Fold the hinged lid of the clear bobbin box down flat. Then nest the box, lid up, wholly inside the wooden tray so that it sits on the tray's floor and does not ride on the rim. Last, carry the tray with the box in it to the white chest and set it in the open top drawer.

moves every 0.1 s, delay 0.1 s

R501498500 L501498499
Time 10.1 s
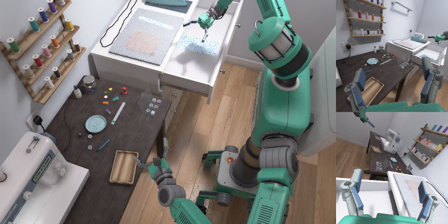C555 R536752557433519428426475563116e606671563 L484746381461512591586469541116e556710270

L501500503499501500500
L500503510497503500500
L499507521495505500500
L498511532493508501495
L497515542490511501500
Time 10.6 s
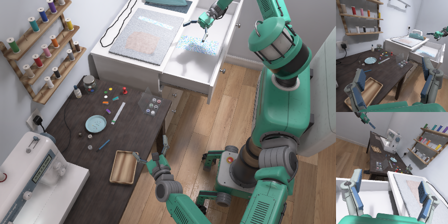C555 R536752557433519428426475563116e606671563 L483749389468518593589471536116e546704276

R501499500 L496518549489512501493
L497519552488513502500
L497519553488513503500
L497518552488514503500
L496519552488514503495
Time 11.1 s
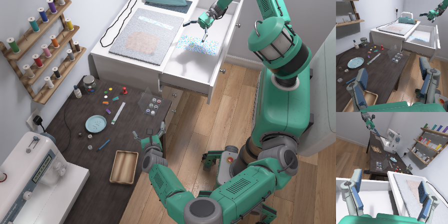C555 R536752557433519428426475563116e606670563 L481758413487534593596480521109e526693298

L496519551489514504500
L496519551489514505500
L496519550489514505500
L496519550489514505496
L495519550489514506500
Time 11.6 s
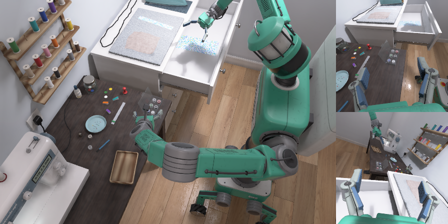C555 R536752557433519428426475563116e607670563 L479769441508552585599489498101e512685338

L495518550490514506497
R501498498 L495519549490514506500
L495519549490514507500
L496517546491514507500
L497514540493512506500
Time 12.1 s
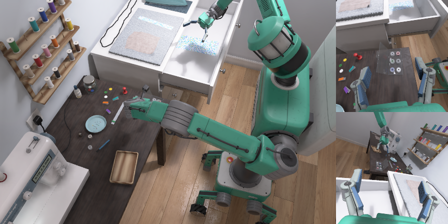C555 R536752557433519428426475563116e607670563 L476781470523570568595497470097e514693384

L497510530495509505500
L498507520496506504497
L499503510498503502500
L500500503
hold
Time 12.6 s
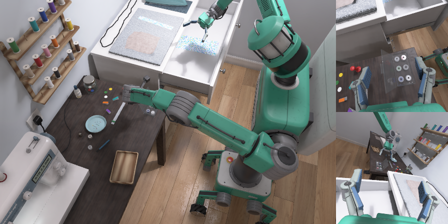C555 R536752557433519428426475563116e607670563 L475785480526575561592500460094e517704397

hold
hold
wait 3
L502498497
L502497496
hold
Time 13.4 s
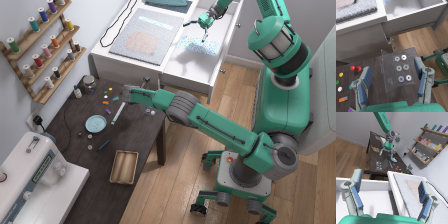C555 R536752557433519428426475563116e607670563 L475785480526575561592500461094e517703396

hold
hold
L502505499
L503513498
L507519496500501500500
L512518494
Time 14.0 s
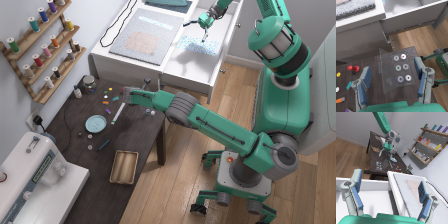C555 R536752557433519428426475563116e607670563 L476789479526575561592500460094e516705396

L517510493
L519502491
L520498490
L521498490
L522500490
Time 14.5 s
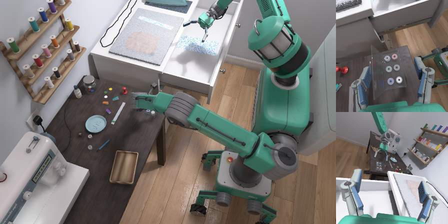C555 R536752557433519428426475563116e607670563 L484792476526575561592500460094e516700393

L523504489
L523509490
L519512490
L516515492
L512516494500500500500
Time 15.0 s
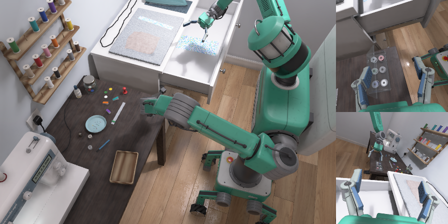C555 R536752557433519428426475563116e607670563 L495797471526575561592500460094e515696389

L508514496
L506511497
L503507498
L502504498
L501502498
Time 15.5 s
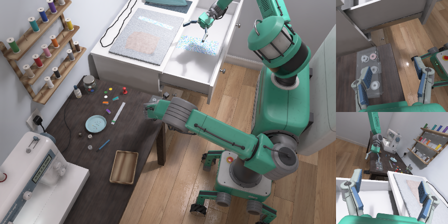C555 R536752557433519428426475563116e607670563 L498804470526575561592500460094e513700388

L501502498
L500502499
L500502499
L501500499
hold
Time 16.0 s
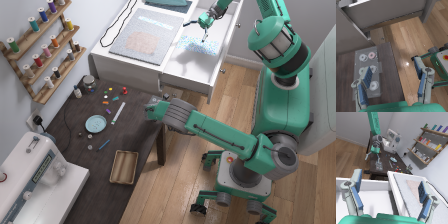C555 R536752557433519428426475563116e607670563 L498805470526575561592500460094e513701388

hold
L498493499500500500497
L494489498500499500494
L483489498
L474494499500500500491
L467497500
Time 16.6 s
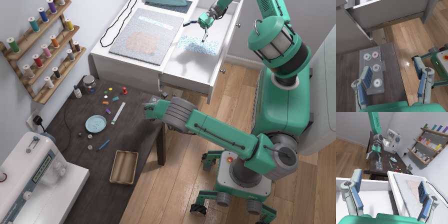C555 R536752557433519428426475563116e607670563 L493802470526575561592500461085e513701388

L466499500
L474504500
L485509500
L494511499
L498510498
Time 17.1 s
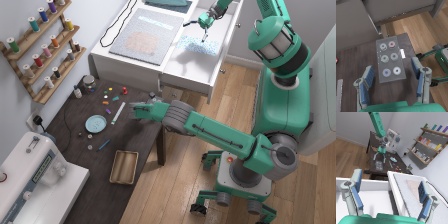C555 R536752557433519428426475563116e607670563 L480804471527575560592500460085e513710391

L501506498
hold
L501498499
L501498499500500500470
L501498499
hold
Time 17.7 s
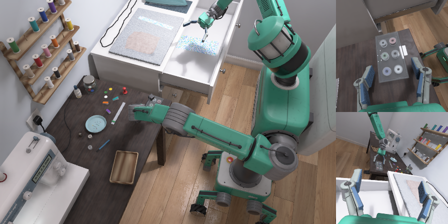C555 R536752557433519428426475563116e607670563 L479808471526575560592500460085e513713391

hold
hold
hold
hold
hold
L500491497
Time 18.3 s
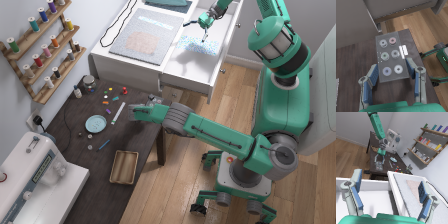C555 R536752557433519428426475563116e607670563 L479808471526575560592500460064e513713391

L500482496
L499470493
L498462489
L494461479501499500500
L490467467500497500500
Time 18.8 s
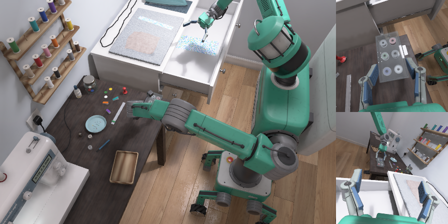C555 R536752557433519428426475563116e607670563 L478795468526575561592500461064e513703389

L486480455500496500500
L484491449500496499500
L483499446500496499500
L483499446500495500500
L483498446500495500500
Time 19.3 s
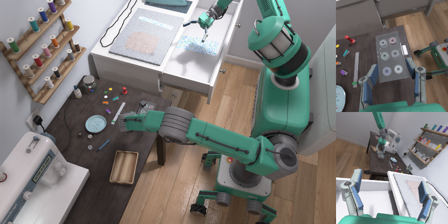C555 R536752557433519428426475563116e607670563 L469789441520575563595500469064e510691368

L483498447500495500500
L483498447500495500500
L483499447500495500500
L483499447500495500500
L483499446500495500500
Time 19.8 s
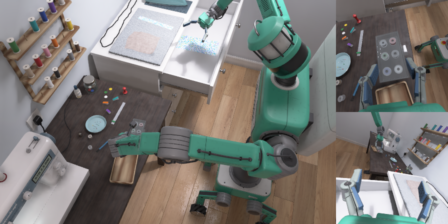C555 R536752557433519428426475563116e607670563 L459789414515575564598500478064e508690351

L483498446500495500500
L483499447500495500500
L483500448500495500500
L485504452500495500500
L490516465
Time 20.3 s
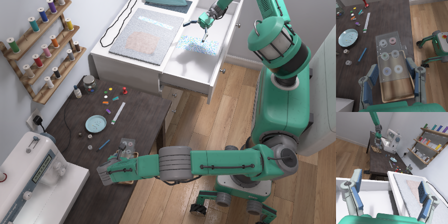C555 R536752557433519428426475563116e607670563 L451789389509575565599500486064e509692339

L495526481
L498526493500499500500
L499517498
L501508499
hold
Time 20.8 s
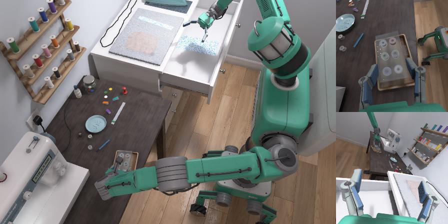C555 R536752557433519428426475563116e607670563 L448800382508575566599500488064e507702335

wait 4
L501498500
hold
L501498500
hold
hold
hold
L502504500
L502509501
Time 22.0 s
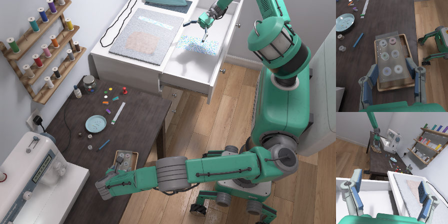C555 R536752557433519428426475563116e607670563 L448800382508575566599500488064e507702336

L502512501
L501510500
L501507499
L501504499
L501501499
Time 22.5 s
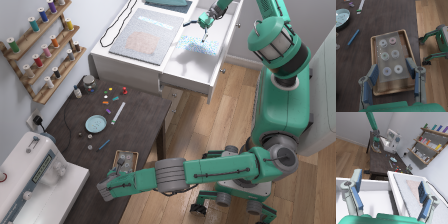C555 R536752557433519428426475563116e607670563 L449806383508575566599500488064e506707336

hold
hold
hold
hold
hold
L501500498
hold
hold
L501499499
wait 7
L501499499500500500510
L501499499500500500506
hold
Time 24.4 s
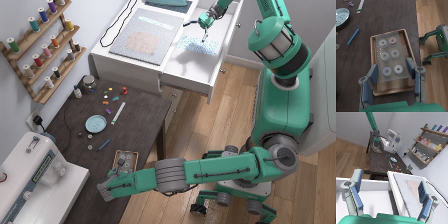C555 R536752557433519428426475563116e607670563 L449806383508575565599500488064e506707336

hold
hold
hold
hold
hold
L501496499
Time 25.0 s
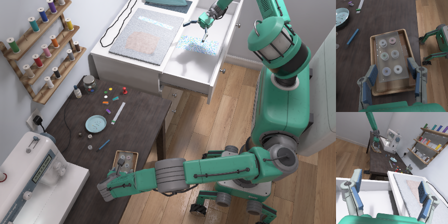C555 R536752557433519428426475563116e607670563 L449807383508575565599500488070e506707336

L501491499
L501485499500500501500
L505483499500498504500
L511486498500495507500
L517491498500491510500
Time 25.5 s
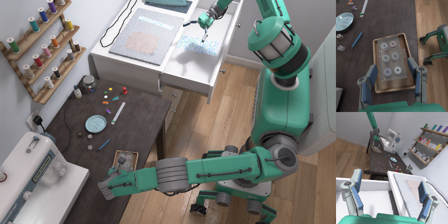C555 R536752557433519428426475563116e607670563 L451801383502576565600505492070e508699332

L521495498499490512460
L523498498498490512460
L522500498497491510460
L519502498498495506500
L515504498
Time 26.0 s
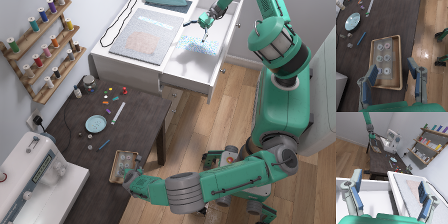C555 R536752557433519428426475563116e607670563 L461800382478576562597523507059e515693316

L508503498500500500460
L503501499500500500480
L501498499
hold
hold
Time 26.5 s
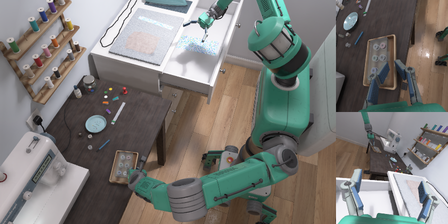C555 R536752557433519428426475563116e607670563 L463802382477576561597524507014e516694314

hold
L500504499
L500509498
L500511498
L500511498
L500509499
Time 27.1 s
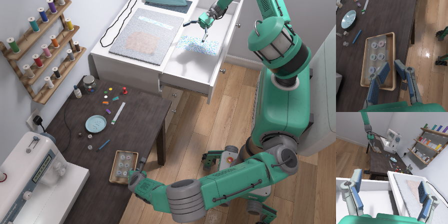C555 R536752557433519428426475563116e607670563 L463805381478576561597523506014e515698314

L501508499
L501504499
hold
hold
L501498500500500500485
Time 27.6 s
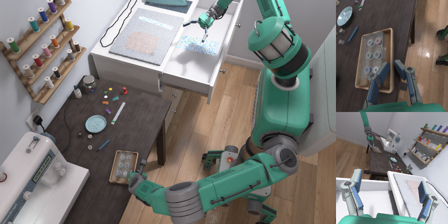C555 R536752557433519428426475563116e607670563 L463809381478576561597523507014e515700313

hold
hold
hold
hold
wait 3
L501492500
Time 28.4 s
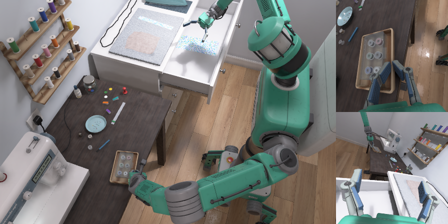C555 R536752557433519428426475563116e607670563 L463809381478576561597523506005e515700314

L501483501500499500500
L501470502
L502460504500498500500
L503454508500497500500
L505452513500495500500
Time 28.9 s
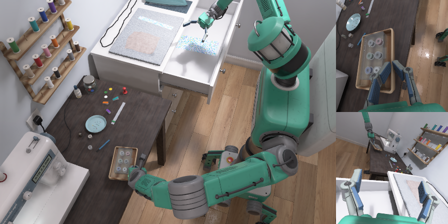C555 R536752557433519428426475563116e607670563 L463794383476576560597523510005e518686316

L508457523500492500500
L512463532500490501500
L515473540501488501500
L516480544501486500500
L517485546501485500500
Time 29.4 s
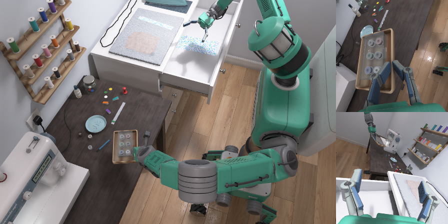C555 R536752557433519428426475563116e607670564 L469777401465576554593523528005e521675321

L517486546501486501500
L516488542501487501500
L514489536501489500500
L510492526501492500500
L507494517500495501500
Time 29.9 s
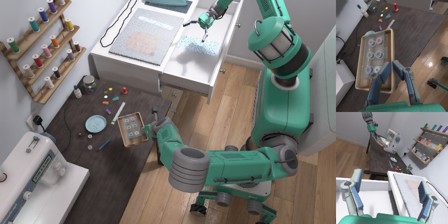C555 R536752557433519428426475563116e606670563 L476772420454576546585523547005e517678329

L504496507500497501500
hold
hold
hold
hold
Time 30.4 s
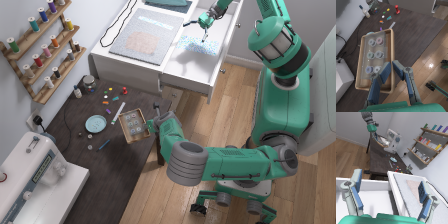C555 R536752557433519428426475563116e607670563 L478771423452576544583523550005e516678333

B499496494
B497491483
B494483470
B491477458
B489470448
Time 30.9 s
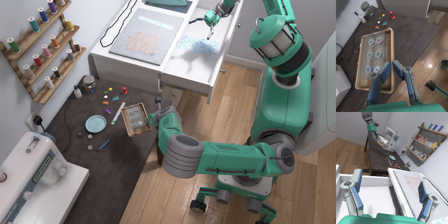C555 R546751564429519433430475567116e615670567 L480772435455576548586523545005e514678341

B487466438
B485462430
B483460424
B482458421
B482458419
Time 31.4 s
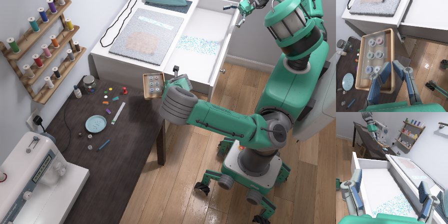C555 R597752594414519452448475582116e661671579 L502772484468576556595523523005e512677382

B482458420
B483459423
B484461428
B486465434
B488470443
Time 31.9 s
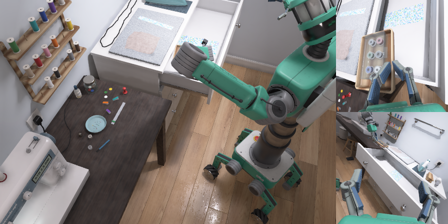C555 R667752612404518479475475594116e728670576 L543771535485576563597524494005e523678438

B490476454
B493482465
B496488477
hold
hold
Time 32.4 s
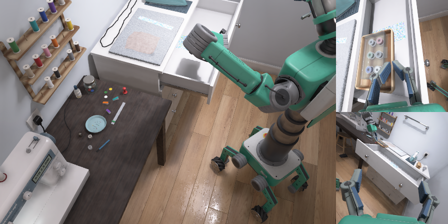C555 R693752612402518490486475596116e750670570 L562771549493576565596524483005e531678455

hold
hold
hold
hold
hold
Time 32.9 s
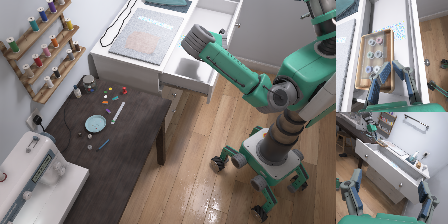C555 R692752612402519490485475596116e750670570 L561772549493576565596523483005e531678456

hold
hold
hold
L495501502
L489505508
L481511515
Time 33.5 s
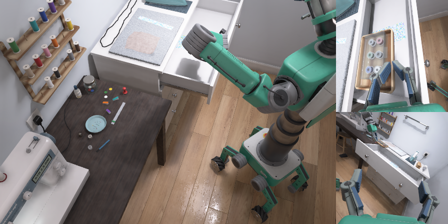C555 R693752612402519490485475596116e750670571 L560772550493576565596523483005e531679457

L476515520501499500500
L472523523
L473531523
L480541516
L488548508
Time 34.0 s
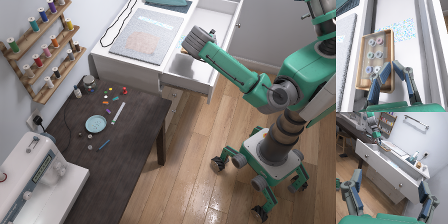C555 R692752612402519490485475596116e750670571 L548785562492576565596523484005e531691465

L495551501501499500500
L498550499
L500545498
L500538498
L500530498
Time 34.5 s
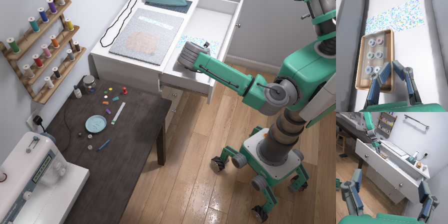C555 R692752612402519490485475596116e750670570 L546808563492576565596523485005e528710468

L500524498
L500516498
L500509498
L501505498
L501504498
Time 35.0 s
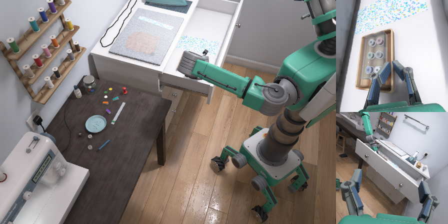C555 R692752612402519490485475596116e750670571 L545820563492576565596523485005e528722469

L500502499
hold
hold
L500499499
hold
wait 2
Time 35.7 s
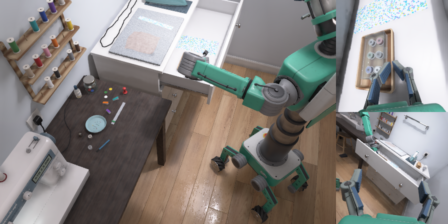C555 R692752612402519490485475596116e750670571 L546821563492575565596523485005e528723469

L500498499
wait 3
L500498499500500500510
L500498499500500500507
hold
hold
L500498498
L500493498
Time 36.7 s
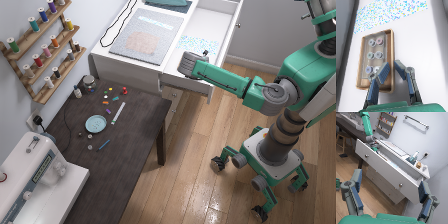C555 R693752612402519490485475596116e750670571 L546821563492576565596523485013e528722469

L500485498
L501471498
L500460498
L497450498
L494446497500500500540
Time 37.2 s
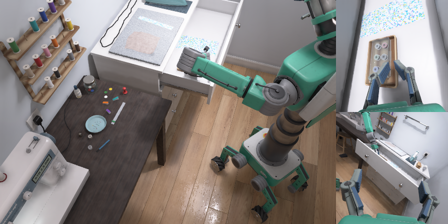C555 R692752612402519490485475596116e750670571 L546811563492575565596523485013e527713468

L491444496500500500540
L490444494500500500540
L489445491500500500540
L487447487500500500540
L487453485499500500540
